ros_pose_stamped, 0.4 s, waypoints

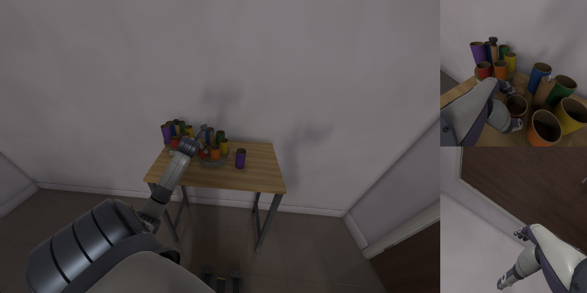R 536 -244 412, 88 47 11, 46 -88 5, 96, tips 15 -12 123, 21 106 124, 4 106 125, -13 107 122, -28 104 102. L 531 536 100, 63 -8 -77, -12 -99 0, 46, tips 14 -15 124, 24 -75 125, 6 -76 126, -10 -43 56, -22 -41 51. Head 41 37. Camera 116 57 588, 61 52 -60, 65 -76 0
right_pose: {position: {x: 0.5360, y: -0.2441, z: 0.4121}, orientation: {x: -0.645, y: -0.177, z: -0.726, w: 0.162}}
right_gripper: {position: 0.0960}
right_thumb: {thumb_x: 0.0149, thumb_y: -0.0120, thumb_z: 0.1231}
right_index: {index_x: 0.0211, index_y: 0.1056, index_z: 0.1242}
right_middle: {middle_x: 0.0039, middle_y: 0.1063, middle_z: 0.1253}
right_ring: {ring_x: -0.0126, ring_y: 0.1067, ring_z: 0.1216}
right_little: {little_x: -0.0282, little_y: 0.1044, little_z: 0.1022}
left_pose: {position: {x: 0.5314, y: 0.5357, z: 0.1003}, orientation: {x: 0.940, y: -0.058, z: 0.337, w: 0.020}}
left_gripper: {position: 0.0457}
left_thumb: {thumb_x: 0.0143, thumb_y: -0.0148, thumb_z: 0.1244}
left_index: {index_x: 0.0238, index_y: -0.0751, index_z: 0.1253}
left_middle: {middle_x: 0.0061, middle_y: -0.0760, middle_z: 0.1255}
left_ring: {ring_x: -0.0099, ring_y: -0.0429, ring_z: 0.0556}
left_little: {little_x: -0.0217, little_y: -0.0413, little_z: 0.0510}
head: {pan: 0.708, tilt: 0.645}

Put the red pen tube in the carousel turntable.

right_pose: {position: {x: 0.5361, y: -0.2440, z: 0.4121}, orientation: {x: -0.645, y: -0.177, z: -0.726, w: 0.161}}
left_pose: {position: {x: 0.5313, y: 0.5356, z: 0.1012}, orientation: {x: 0.940, y: -0.058, z: 0.337, w: 0.020}}
left_gripper: {position: 0.0679}
left_thumb: {thumb_x: 0.0148, thumb_y: -0.0039, thumb_z: 0.1245}
left_index: {index_x: 0.0234, index_y: -0.0882, index_z: 0.1254}
left_middle: {middle_x: 0.0061, middle_y: -0.0881, middle_z: 0.1253}
left_ring: {ring_x: -0.0098, ring_y: -0.0414, ring_z: 0.0588}
left_little: {little_x: -0.0212, little_y: -0.0393, little_z: 0.0530}
